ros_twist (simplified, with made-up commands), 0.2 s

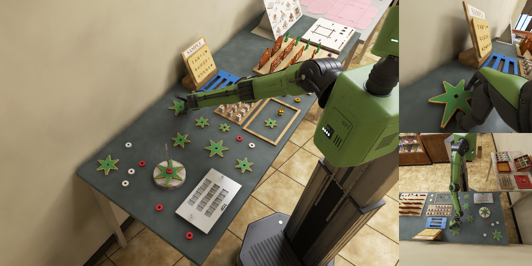R 307 -727 9, 31 -29 -91, -68 -73 0, 40, tips 15 9 117, 15 85 118, 6 43 74, -10 41 65. Base. Camera 702 373 1159, -26 -60 -76, -92 39 1

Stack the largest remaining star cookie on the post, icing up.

twist: {linear: {x: 0.005, y: -0.005, z: -0.027}, angular: {x: 0.01, y: 0.00, z: 0.40}}
gripper: {position: 0.029}
thumb: {thumb_x: 0.006, thumb_y: 0.053, thumb_z: -0.052}
index: {index_x: 0.006, index_y: -0.056, index_z: -0.053}
middle: {middle_x: 0.000, middle_y: 0.000, middle_z: 0.000}
ring: {ring_x: 0.000, ring_y: 0.000, ring_z: 0.000}
cmd_vel: {linear: {x: 0.000, y: 0.000}, angular: {z: 0.00}}
